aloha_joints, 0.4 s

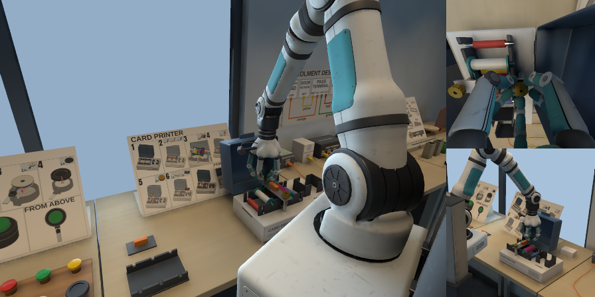R joints 34 19 122 0 39 41, 425 -241 141, 0 0 -100, 27 -96 0, 31, tips 0 -23 146, 21 -7 146, 14 19 146, -14 19 146, -22 -7 146. Torso joints 676. Base. Camera -18 434 567, 64 -67 -37, -72 -69 1
[0.585, 0.335, 2.127, 0.003, 0.682, 0.716, 0.20, 0.000, -0.023, 0.146, 0.021, -0.007, 0.146, 0.014, 0.019, 0.146, -0.014, 0.019, 0.146, -0.022, -0.007, 0.146, 0.676, 0.000, 0.000, 0.000]

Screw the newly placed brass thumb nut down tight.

[0.583, 0.336, 2.127, -0.003, 0.681, -0.003, 0.21, 0.000, -0.024, 0.146, 0.023, -0.008, 0.146, 0.015, 0.020, 0.146, -0.014, 0.019, 0.146, -0.023, -0.007, 0.146, 0.676, 0.000, 0.000, 0.000]
